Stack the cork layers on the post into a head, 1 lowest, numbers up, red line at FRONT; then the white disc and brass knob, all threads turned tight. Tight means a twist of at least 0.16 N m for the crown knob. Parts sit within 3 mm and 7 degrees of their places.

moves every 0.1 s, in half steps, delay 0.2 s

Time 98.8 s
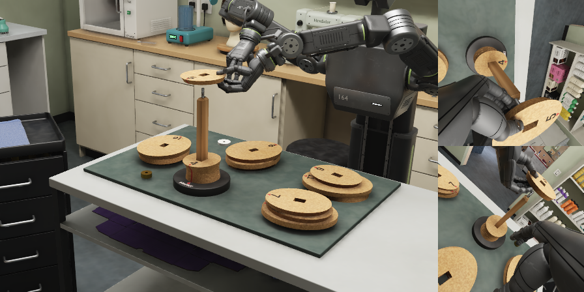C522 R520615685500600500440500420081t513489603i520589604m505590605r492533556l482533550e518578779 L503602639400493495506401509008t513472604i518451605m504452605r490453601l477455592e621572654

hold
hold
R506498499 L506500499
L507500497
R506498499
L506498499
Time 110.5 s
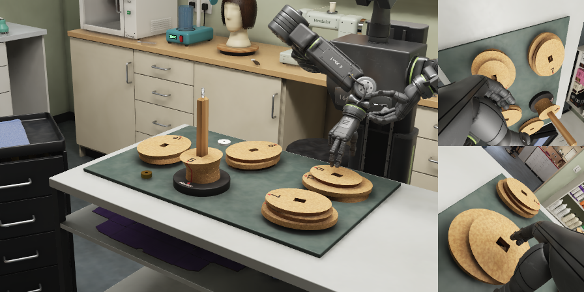C522 R593664646501600502434502425081t513489603i520589604m505590605r492533556l482533550e552582698 L601614621401500512500400500045t513490605i518432605m503432605r489431602l477430592e714606636

R502520504e486538492
R501510503e490532494
hold
hold
hold
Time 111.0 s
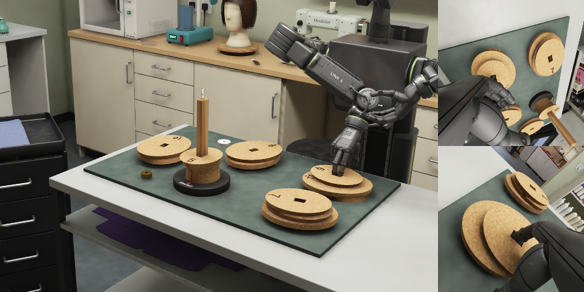C522 R594668646501600502434502425081t513489603i520589604m505590605r492533556l482533550e550590696 L601614622401500512500400500045t513490605i518432605m503432605r489431602l477430592e714606636

hold
Rm499499500
Rm498486501
Rm498484501
Rm499485500
Rm499485499
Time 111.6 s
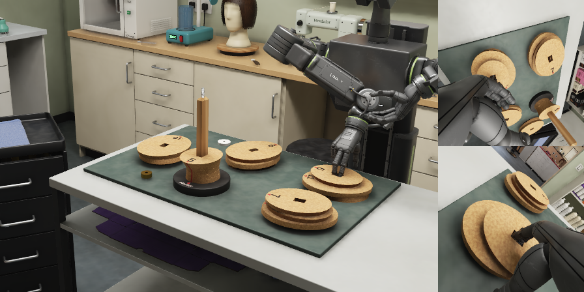C522 R594668646501600501434502425081t513489603i520589604m503581606r492533556l482533550e550590696 L601614622401500512500400500045t513490605i518432605m503432605r489431602l477430592e714606636

Rm499485498
Rm500485497
Rm500486497
Ri501505498m501487497
Ri501507498m501489498
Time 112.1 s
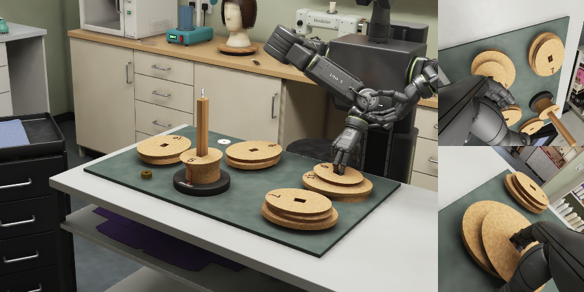C522 R594669646501600501434502425075t513489603i519584606m503569605r492533556l482533550e550590696 L601614622401500512500400500045t513490605i518432605m503432605r489431602l477430592e714606636

hold
Ri501510497m500493499
hold
Ri502509497
hold
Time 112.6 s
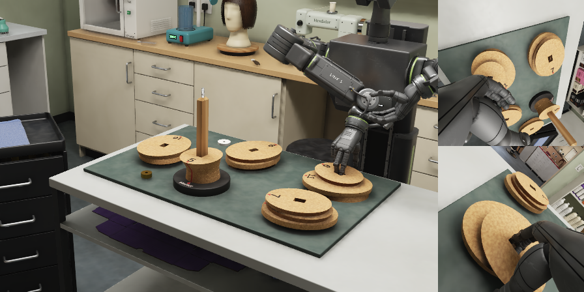C522 R594669646501600501434502425074t513489603i519583606m503568605r492533556l482533550e550590696 L601614622401500512500400500045t513490605i518432605m503432605r489431602l477430592e714606636

Ri502507497
R499496502i503507498
R499490502e492508502
R492474502500496500500e489490510
R479456503500490500500e486456526
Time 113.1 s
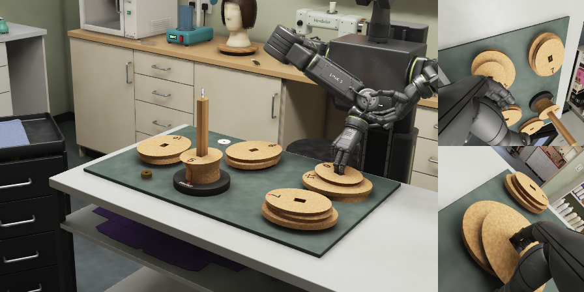C522 R594668646501600501434502425074t513489603i519583606m503568605r492533556l482533550e550590696 L601614622401500512500400500045t513490605i518432605m503432605r489431602l477430592e714606636

R457434504497476501500e471428550
R432416507497460501500e441426579
R407402505497446501500e403450607 L491498504500504500500
R385396506497434501500 L476500504499510502500
R369392505497428501500 L450504501499522502500
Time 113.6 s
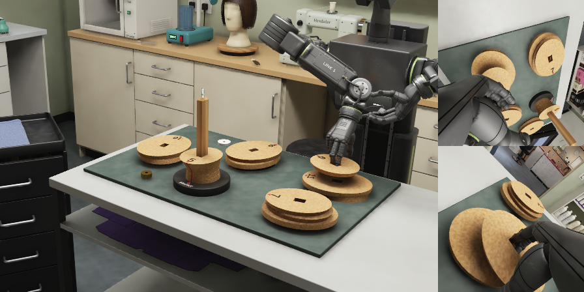C522 R585656646500600501449501414074t513489603i519583606m503568605r492533556l482533550e541580707 L601614622401500513500400500045t513490605i518432605m503432605r489431602l477430592e714606636

R364392507496424502500i503507498 L418510498496536502500
R362390506494422501500 L384516496495550504500e376486439
R362390506494420501500 L357518495493562507500
R367392504493424500500m499493499 L341520495495568508500
R375402504493428500500 L340520496496568510500
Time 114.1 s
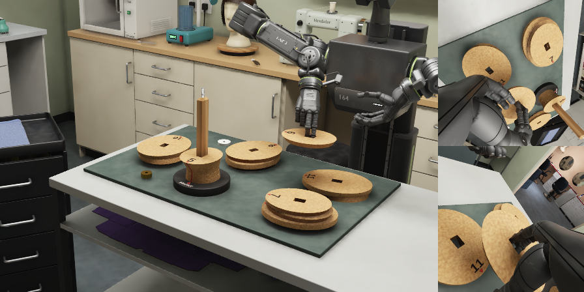C522 R562636646500600500492500400074t513489603i519583606m503568605r492533556l482533550e520580734 L587615621406499534502400502045t513490605i518432605m503432605r489431602l477430592e697604627

R395416505493438500500 L358518501498560511500
R420436507496452500500 L389512504499548509500
R451456507497468501500i503507498 L427508507499532506500
Rm499494499 L462504504500518504500
R493488503499492502500
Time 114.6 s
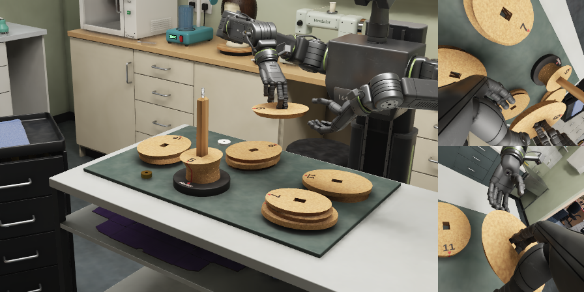C522 R539619646502600497534497406074t513489603i519583606m503568605r492533556l482533550e515587741 L560619621428496569508400502045t513490605i518432605m503432605r489431602l477430592e661607621

L496498502
R502498501500498500500
hold
hold
hold
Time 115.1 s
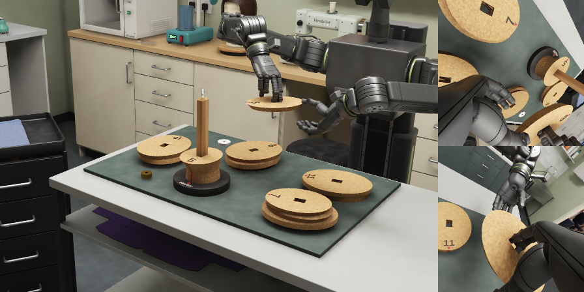C522 R537617647501600497540496408074t513489603i519583606m503568605r492533556l482533550e515588741 L556619622432495573509400501045t513490605i518432605m503432605r489431602l477430592e658608622

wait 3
R504498500 L504500500
hold
hold
L503498502
hold
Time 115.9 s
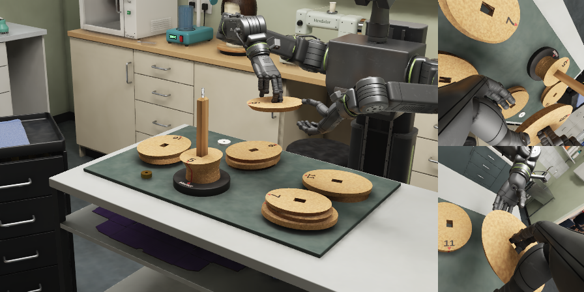C522 R538617646502600497540496408074t513489603i519583606m503568605r492533556l482533550e515588741 L557619621432495573509400501045t513490605i518432605m503432605r489431602l477430592e658608622

hold
L496496510497500498500t500495500i500505500m500505500r500505500l500505500
L489494517495500497500
Rm499494499 L479492529494500494500t500495500m500505500r500505500l500505500
L469490538494500494500t500496500i500504500m500505500r500505500l500505500
L467492541494500494500t500496500i500504500m500505500r500505500l500505500
L469494538t500496500i500504500m500505500r500505500l500505500
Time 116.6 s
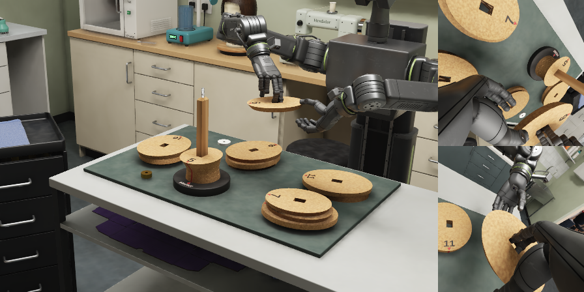C522 R538617646501600497540496408074t513489603i519583606m503568606r492533556l482533550e515588741 L554619625432498573507400504035t513485605i518437605m503437605r489437602l477436592e656606622

L481498526t500496500i500504500m500505500r500505500l500505500
L489498517t500495500i500504500m500505500r500505500l500505500
Lt500495500i500504500m500505500r500505500l500505500
Lt500495500i500504500m500505500r500505500l500505500
Lt500495500i500504500m500505500r500505500l500505500
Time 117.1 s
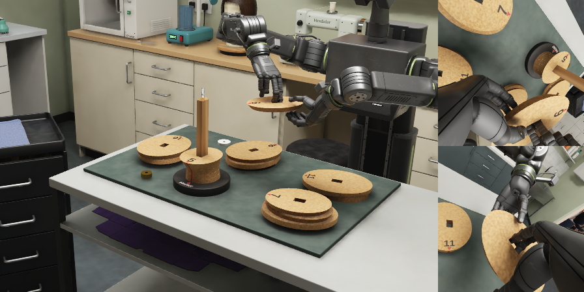C522 R538617646502600497540496408074t513489603i519583606m503568606r492533556l482533550e515588741 L549618630432501573505400505023t513479605i518443605m503444605r489444602l477443592e652605623

Lt500495500i500504500m500505500r500505500l500505500
Lt500495500i500504500m500505500r500505500l500505500
Lt500495500i500504500m500505500r500505500l500505500
Ri503506498m499495499 Lt500499499i500504500m500500499r500505500l500505500
Li500505500r500502500l500505500
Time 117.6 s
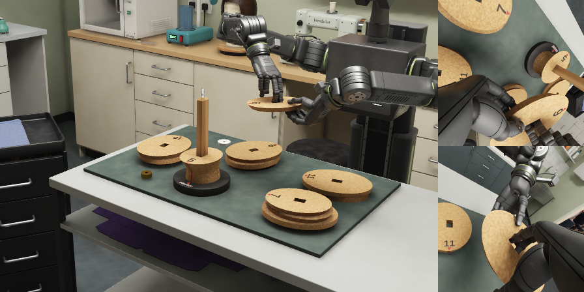C522 R538617646502600497540496408074t513489603i519583606m503568606r492533556l482533550e515588741 L549618630432501573505400506011t513473605i518449605m503451606r489451602l477450592e652605623

Lt500492498i500502500m500503499r500502499l500502500
Lt501486496i500504498m500505499r500503499
Lt501482495i499506497m500506499
Lr501503499
R502500504500502500500i502505499m499496500 Li499508497m501506497r501504499
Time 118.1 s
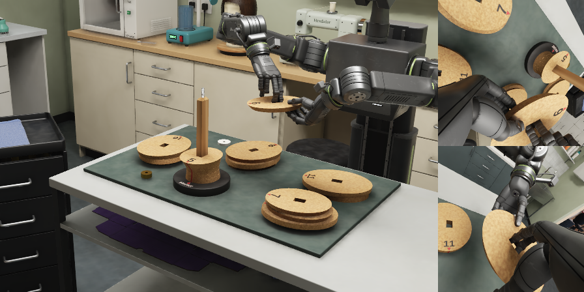C522 R538617646502600497540496408074t513489603i519583606m503569606r492533556l482533550e515588741 L549618630432501573505400506008t513472605i518450605m503452606r489453603l476455592e652605623

R504500509500510500500i501502500m500499500 Lt501485495
R505500515500520500500t500499500i500501500m500501500
R506498520499530502500t500498500i500501500e502478523
R505498522499532502500t500498500i500502500m500501500e504476528
R504498519500526500500t500498499i500502499 Le499496502
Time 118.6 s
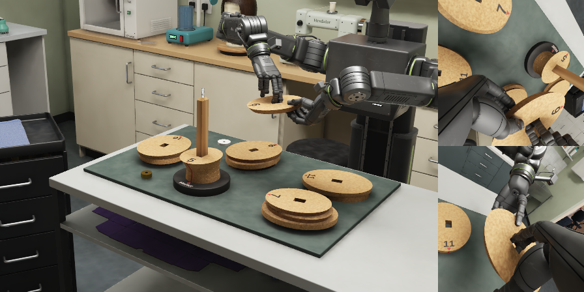C522 R538618648502600496531496405078t513488603i519585606m503573606r492533556l482533550e515586743 L549618630432501573505400506008t514472605i517450605m504452605r489455603l476455592e652605623

R503500514500518500500t500497499i500503499m499503499 Lt498485495m500505498
Rt500499500i501504499m500510499
Rt500502500i501505498m501516498
Rt500503501m502515498
Rt500503501i501502499m502511498
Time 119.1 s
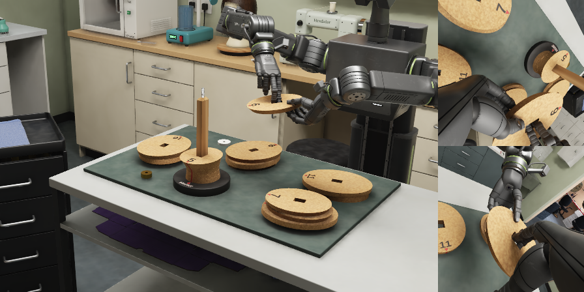C522 R538618650501600496520496402081t513486602i519588605m504583605r492533556l482533550e515584747 L549618630432501573505400506008t514472605i517450605m504452605r489455603l476455592e652604623

Ri501501500m501500500
Ri500500501m500497501
Rm500496501
Rm500497501
hold
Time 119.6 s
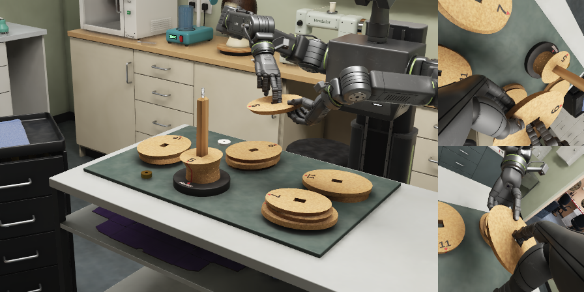C522 R538618650501600496519496402081t513489603i520590604m505592605r492533556l482533550e515584747 L549618630432501573505400506008t514472605i517450605m504452605r489455603l476455592e653604623

hold
hold
hold
Lt497485495
hold
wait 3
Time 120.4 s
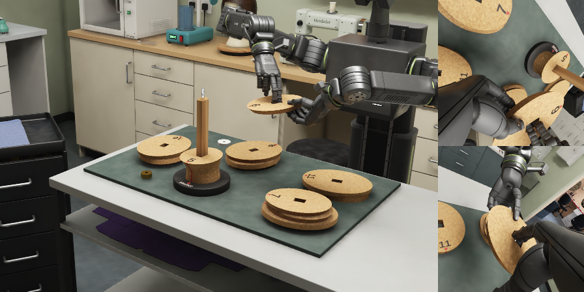C522 R538618650501600496519496402081t513489603i520589604m505590605r492533556l482533550e515584747 L549618630432501573505400506008t513472605i517450605m503452605r489455603l476455592e653604623

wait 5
R501494503
R501490503
R501480503
R502472504
R500466507500504500500
R495464516502508501500
R486470534502522501500 Lt497485495i501507498m500506498
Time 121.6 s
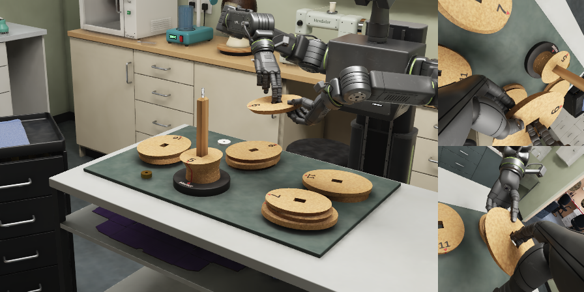C522 R538614651501600496519496402081t513489603i520589604m505590605r492533556l482533550e515582747 L549618630432501573505400506008t513472605i517450605m503452605r489455603l476455592e653604623

R474482557502536501500 L501498503
R461496582502554501500 L493490507502494501500
R451508601503568499500e497496595 L481480512502488501500
R445516614503578499500e500502602 L458460521501474503500
R442520619503582499500e501510597 L435442528502460504500
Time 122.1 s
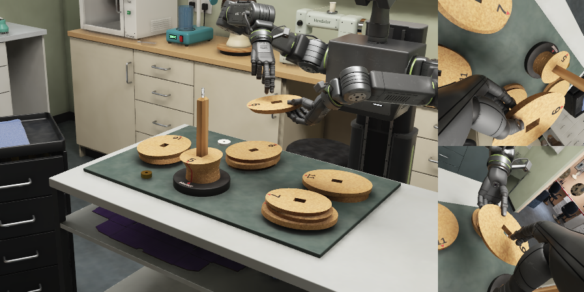C522 R533611660500600497498497400081t513489603i520589604m505590605r492533556l482533550e515580758 L549618630431500572505400505008t513472605i518450605m503453606r489455603l476455592e652603623

R445520610503576499500e502516584 L411426536501444506500
R452518595503566499500e505512567 L392418544502434508500
R466514569503548499500e508504547 L375428545502428508500
R479508546503532499500e508498529 L366444541501426510500
R489504526503518499500e506494513 L368468530501430510500
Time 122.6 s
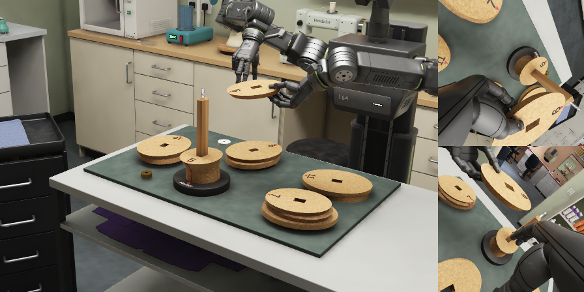C522 R522615681500600499449499414081t513489603i520589604m505589605r492533556l482533550e516583776 L532606635412498547506400506008t513472605i518450605m503453606r489455603l476455592e645591628

L379486523499438509500
L406496514499452509500
L435500509499466506500
L466500505
hold
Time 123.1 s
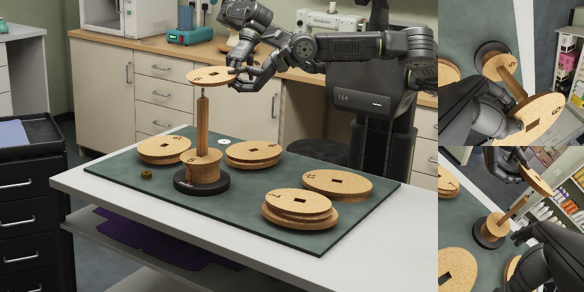C522 R519616685500600500440500420081t513489603i520589604m505589605r492533556l482533550e516582778 L507601639400493507507401509008t513472605i518450605m503453606r489455603l476455592e626578645

L497498501
R504498500 Li499506498m501506497
hold
hold
hold
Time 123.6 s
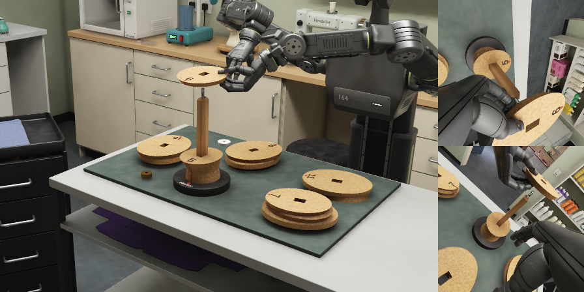C522 R520616685500600500440500420081t513489603i520589604m505589605r492533556l482533550e516582778 L504601639400492501508401509008t513472605i518450605m504453606r489455603l476455592e623577647

hold
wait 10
Le498516492
Lm500507496r500503498e497530482
Le497544475
Le497546475
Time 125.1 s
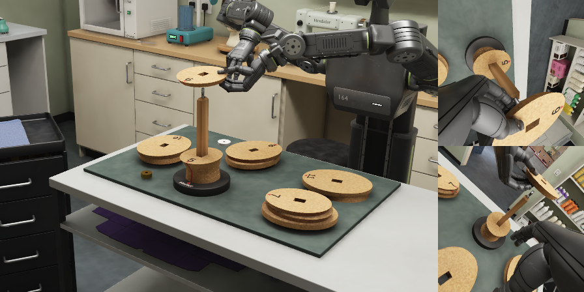C522 R520616685500600500440500420081t513489603i520589604m505589605r492533556l482533550e516582778 L503601639400492501508401509008t513472605i518450605m504453606r489455603l476455592e623578647

hold
L504498500
Lr501501500
hold
hold
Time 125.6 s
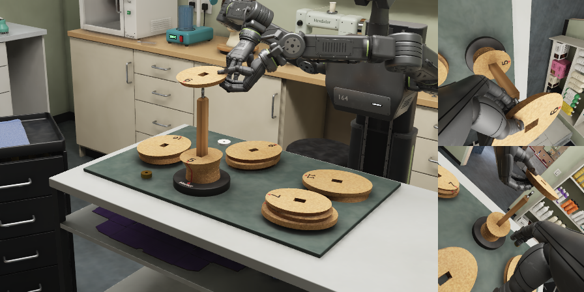C522 R520616685500600500440500420081t513489603i520589604m505589605r492533556l482533550e516582778 L504601639400492501508401509008t513472605i518450605m503453605r489456602l476455592e623584643

hold
hold
L504504500497498501500
L504512500493498500500
L502524501488498500500
L502536501487498499500
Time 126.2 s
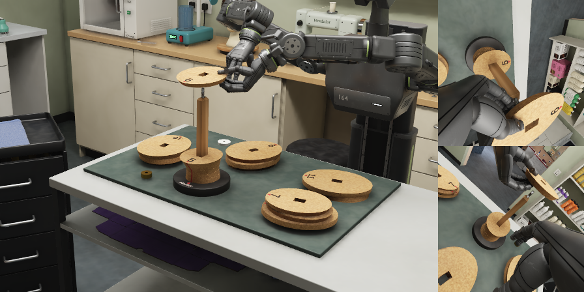C522 R520616685500600500440500420081t513489603i520589604m505589605r492533556l482533550e516582778 L504602639400492500508401510008t513472605i518450605m503453605r490455603l476455592e623583643

L502544501489498498500
L503550499492498497500
L504546500496498500500
L504536500
L504524500
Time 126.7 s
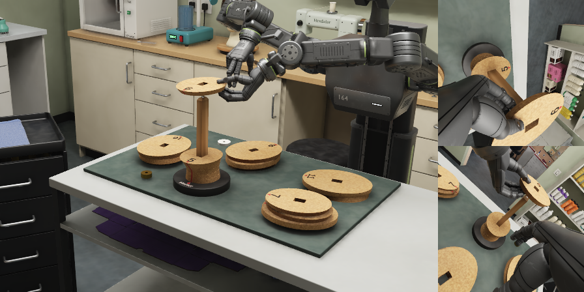C522 R520616685500600500440500420081t513489603i520589604m505589605r492533556l482533550e516582778 L503611639400493500507402518008t513472605i518450605m503453605r490455603l476455592e622584644

hold
hold
hold
hold
hold
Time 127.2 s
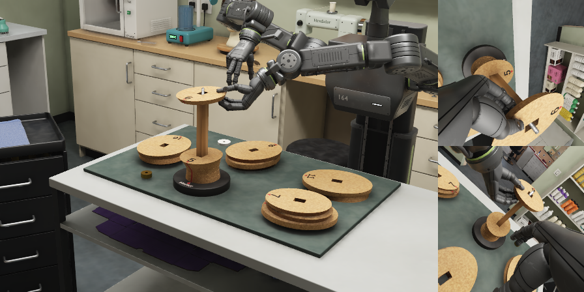C522 R520616685500600500440500420081t513489603i520589604m505589605r492533556l482533550e516582778 L503614638400493499507402518008t513472605i518450605m503453605r490455603l476455592e622585644

hold
hold
L506498501
hold
hold
L504498500
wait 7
Lt498487495i500505498m500506497
R504496500 Lt499494498i500502499m500503499r500501500
L502500501t500501500i500499500m500499500r500499500
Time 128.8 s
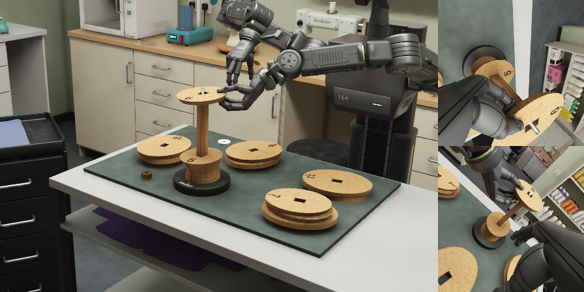C522 R520616685500600500440500420081t513489603i520589604m505589605r492533556l482533550e516582778 L504614638400493499507402518008t513472605i518450605m503453605r490455603l476455592e622584644

L500502500l500499500
L500510500t500501500i500498500m500498500r500498500l500498500
R502498501 L500518500t500502500i500498500m500498500r500497500l500497500
L502538501t500503500i500496500m500496500r500495500l500495500
L502558501t500508499i500491500m500490500r500488500l500489500
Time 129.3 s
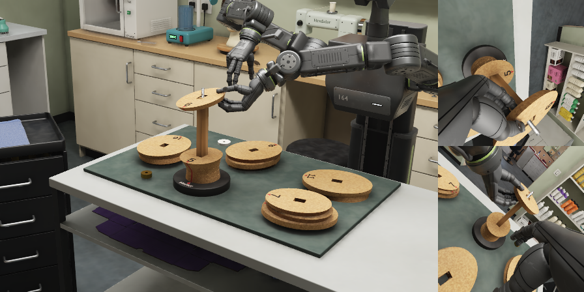C522 R520615685500600500440500420081t513489603i520589604m505589605r492533556l482533550e516582778 L503615638400493499507402518013t513475605i518448605m503451605r490453603l476453592e622585644

L504582500t500512499i500486500m500486500r500484500l500484500
L506600501t500512499i500486500m500486500l500485501
L509606501500500493500i500491500m500490500r500490500l500486500
L511600502501500487500r500493499l501492500e485554493
L512582503503500473500e485548498
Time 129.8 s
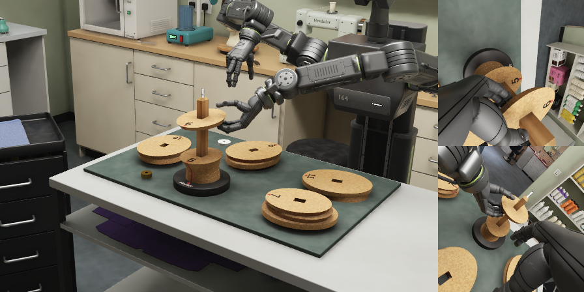C522 R520615685500600500440500420081t513489603i520589604m505589605r492533556l482533550e516582778 L503631638400494499506402518042t513488604i518432605m503434605r490436603l476434593e620591643

R504498500 L517562503504500463500i500501500e485538502
R505500496 L523542505507500455500
R506504490 L532526508508500453500e490516505
R512510470500498500500 L550512507506502461500e509508489
R521518444500494500500 L566500504505502473500e533492474
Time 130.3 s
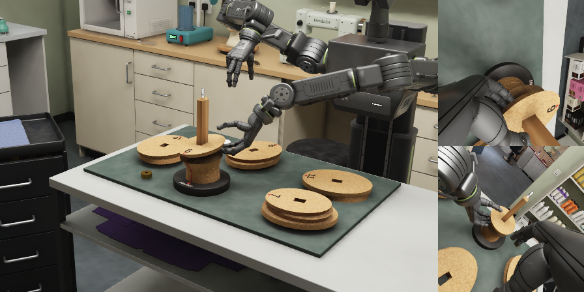C522 R520616684500600500440500420081t513489603i520589604m505589605r492533556l482533550e516582777 L507645639402521499480403514045t513490604i518432605m503432605r490431602l477430592e617598643

R531528409500492500500 L592486496503502488500e567474453
R540536379500490500500 L614472487503502499500
R548544360500488500500 L636458479505504508500
R551548348500486500500 L652448472506504513500
R552550341500486500500e529494341 L658442469507506516500
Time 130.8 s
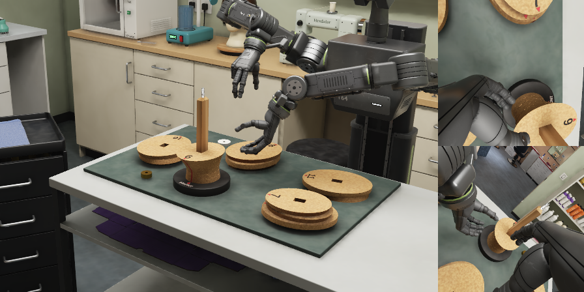C522 R526622664500600501445501416081t513489603i520589604m505589605r492533556l482533550e517576760 L527642637404526501474404512045t513490604i518432605m503432605r490431602l477430592e632593634

R553550340498486499500e539506340 L663440470507506516500
R553550340497486501500 L664440468507506516500
R553550340497486501500 L664438468508506517500e690508482
R552550341497486501500 L664438468508506517500e690522498
R552550341497486501500 L663438470508506517500e689534515
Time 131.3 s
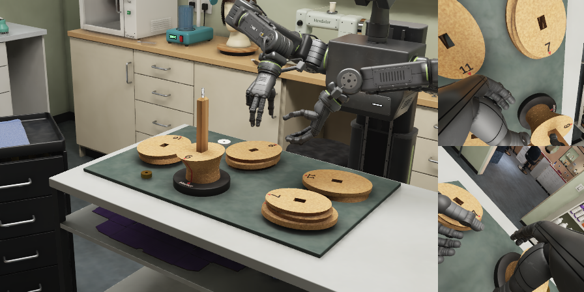C522 R535631635501600502453502412081t513489603i520589604m505589605r492533556l482533550e525578728 L555631631402517505484402509045t513490604i518432605m503432605r490431602l477430592e667589625

R552548346497486501500 L661440469508508517500e682548529
R548546355497488501500 L658440469510508518500
R541540377497490501500 L647444472509508515500
R532532404497492501500 L630450477508506514500
R519520439e567564443 L598460483505504510500
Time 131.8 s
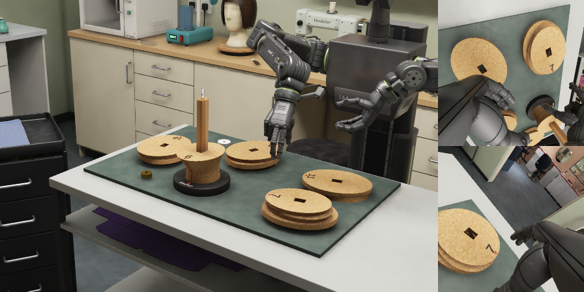C522 R546641603501600503461503408081t513489603i520589604m505589605r492533556l482533550e542591701 L590618623401504510496400503045t513490604i518432605m503432605r490431602l477430592e703598630

R508512468e541548464 L567470490505504508500
L538482496
hold
hold
hold
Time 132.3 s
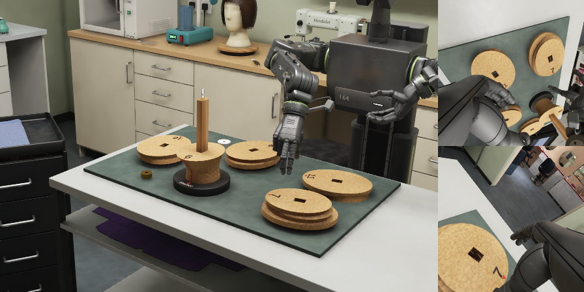C522 R547644597500600502463502407081t513489603i520589604m505589605r492533556l482533550e550600694 L601614621401500513500400500045t513490604i518432605m503432605r490431602l477430592e715603637

hold
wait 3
R499498506 L498498503
L497498505
R499498506
R499498506 L497500505
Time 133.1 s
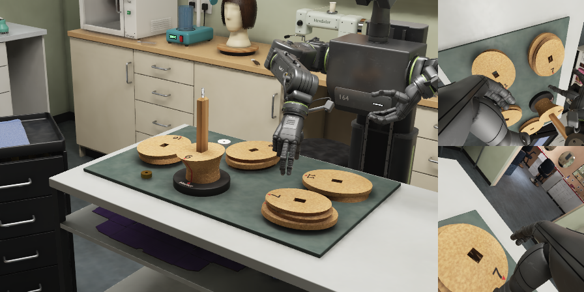C522 R547644596500600501463502407081t513489603i520589604m505589605r492533556l482533550e550600694 L601613621401500513500400500045t513490604i518432605m503432605r490431602l477430592e715604637

hold
hold
hold
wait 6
R506508506500498500500
R513518510500496500500
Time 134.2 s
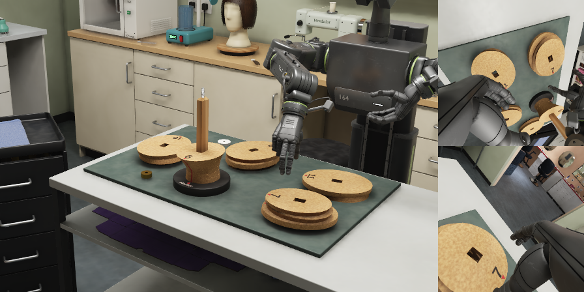C522 R547644597500600501463501407081t513489603i520589604m505589605r492533556l482533550e550599694 L601614622401500513500400500045t513490604i518432605m503432605r490431602l477430592e715604637

R527540517500492500500e480524506
R537558523500490500500
R543572525500488500500
R543578525500490500500
R535572520500492500500
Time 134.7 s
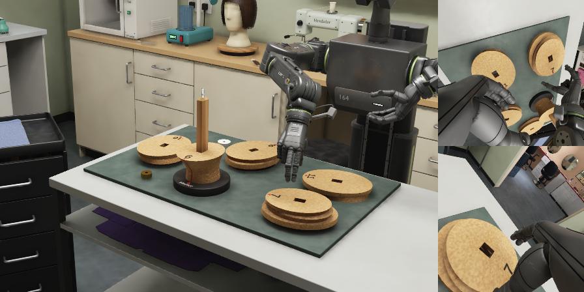C522 R552652599500600502467502405081t513489603i520589604m505589605r492533556l482533550e545603696 L601614622401500513500400500045t513490604i518432605m503432605r490431602l477430592e715604637

R524562515
R513546510
R506532506
R501520506
hold
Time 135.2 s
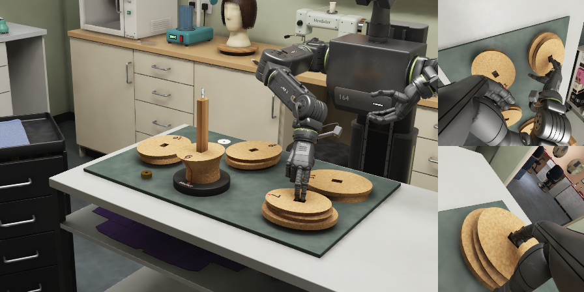C522 R557664602500600502471502404081t513489603i520590604m505589605r492533556l482533550e544608696 L601614622401500513500400500045t513490604i518432605m503432605r490431602l477430592e715604637

hold
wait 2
Rm498494500
Rm498484501
hold
Rm499485500
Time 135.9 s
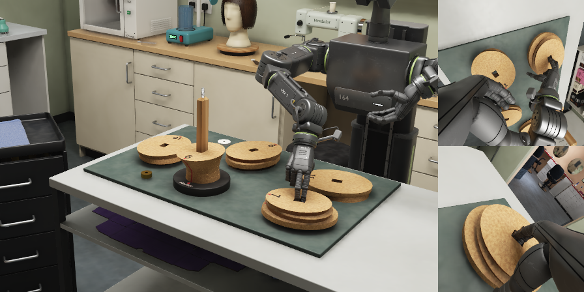C522 R557665602500600502471502404081t513489603i520590604m504584606r492533556l482533550e544609696 L601614622401500513500400500045t513490604i518432605m503432605r490431602l477430592e715604637

Rm499485498
Rm499485498
Rm500485497
Rm500485497
hold
